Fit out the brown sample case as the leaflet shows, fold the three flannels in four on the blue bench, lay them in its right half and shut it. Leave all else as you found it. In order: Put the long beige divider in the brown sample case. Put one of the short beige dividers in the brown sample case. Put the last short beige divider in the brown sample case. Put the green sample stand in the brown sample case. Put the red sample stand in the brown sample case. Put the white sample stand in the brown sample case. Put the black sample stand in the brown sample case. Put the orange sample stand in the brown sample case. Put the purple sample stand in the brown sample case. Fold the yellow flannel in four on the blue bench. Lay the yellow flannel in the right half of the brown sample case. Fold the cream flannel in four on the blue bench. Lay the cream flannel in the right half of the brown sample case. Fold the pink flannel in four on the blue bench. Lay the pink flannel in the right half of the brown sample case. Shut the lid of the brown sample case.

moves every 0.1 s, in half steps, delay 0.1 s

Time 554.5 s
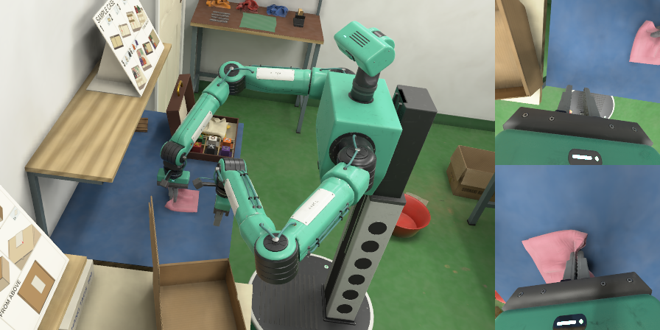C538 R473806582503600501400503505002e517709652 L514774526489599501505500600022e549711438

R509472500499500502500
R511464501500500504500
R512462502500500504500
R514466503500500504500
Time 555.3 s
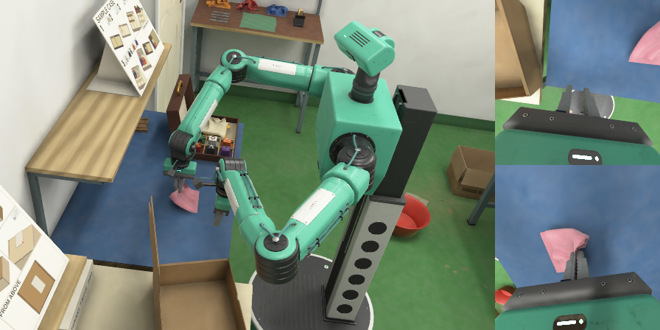C538 R477795582498600500400498505002e517700657 L514774526489599501505500600022e549711438

R504496502
hold
hold
R507490499501500503500
R513480500
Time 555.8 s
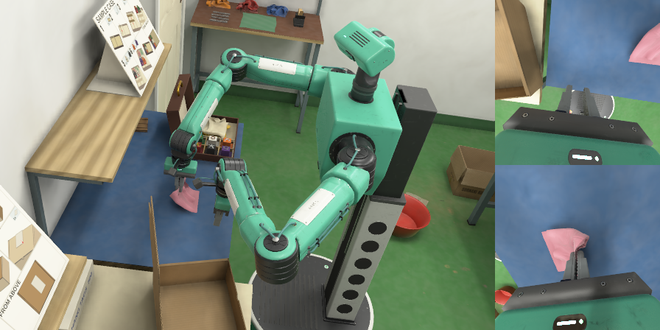C538 R478793582497600500400497505002e517698657 L513774526489599501505500600022e549711438

R521468502499498502500
R526462503500496500500
R528458506
R527456508500496500500
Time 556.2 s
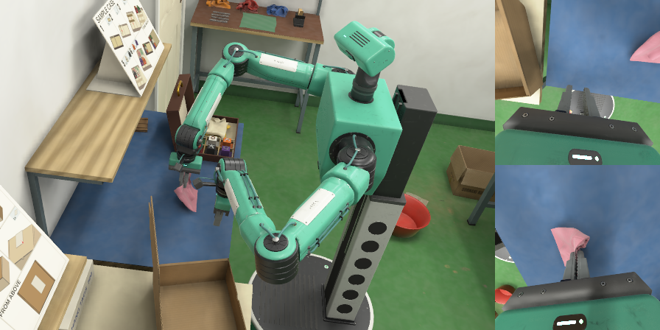C538 R483786583496600501400496503002e518693660 L514774526489599501505500600022e549711438

R527454512500494500500
R525454516500490500500
R527454521501486498500e510468524
R527454526501484498500
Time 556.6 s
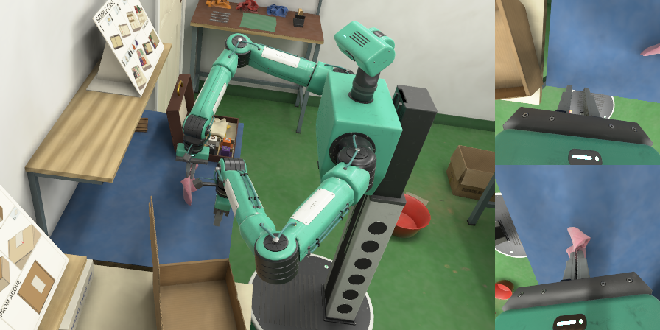C538 R487778585496600500400496497002e519688665 L514774526489599501505500600022e549711438

R525454529501484498500
R525458534501484498500
R520466535501484498500
R517474536501484498500
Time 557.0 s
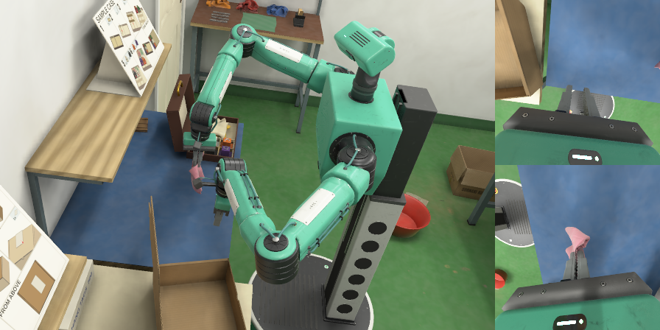C538 R493768592497600501401497484002e523680674 L514774526489599501505500600022e549711438

R513478539501482498500
R511482538498482499500
R509490525
R504496509500496500500
